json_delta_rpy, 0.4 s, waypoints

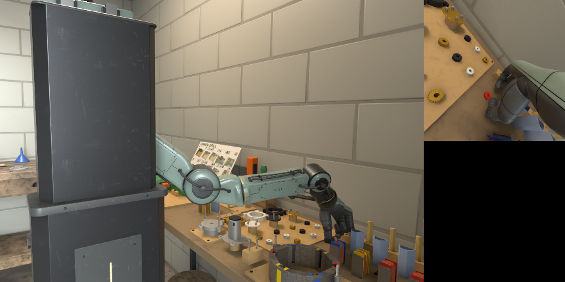R -218 -716 20, -16 -4 -99, 16 -99 1, 18, tips 22 31 128, 23 82 131, 8 53 89, -13 49 80. Base. Camera -748 150 431, 82 -56 -9, -57 -82 1

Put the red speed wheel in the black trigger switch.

{"arm": {"position": {"x": 0.7, "y": -0.2, "z": -30.6}, "rotation": {"roll": -0.3, "pitch": 0.7, "yaw": 0.0}, "thumb": {"thumb_x": -0.1, "thumb_y": -0.1, "thumb_z": 0.0}, "index": {"index_x": -0.1, "index_y": 0.2, "index_z": -0.5}, "middle": {"middle_x": 0.0, "middle_y": 0.0, "middle_z": 0.1}, "ring": {"ring_x": 0.0, "ring_y": 0.1, "ring_z": 0.0}}, "base": {"forward": -0.1, "left": 0.0, "turn_left": 0.0}}
